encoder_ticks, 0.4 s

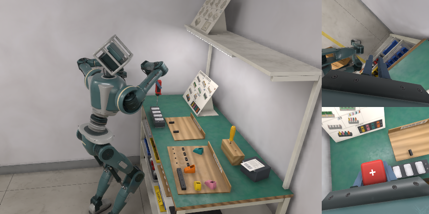R joints 120 -6 -110 79 -88 87 -70, 510 42 232, 49 -29 -82, -50 -86 0, 42. L joints 134 82 -120 130 -77 97 -45, 319 329 181, 0 0 -100, 100 -3 0, 16. Torso joints 340. Base. Camera -826 -1495 997, 60 68 -42, 76 -64 5
3417,1982,800,2949,1046,3041,1256,42,3571,2981,682,3523,1173,3147,1537,16,340,0,0,2048

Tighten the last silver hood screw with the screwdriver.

3416,1982,797,2958,1039,3035,1267,32,3571,2982,682,3523,1172,3146,1537,16,340,0,0,2048
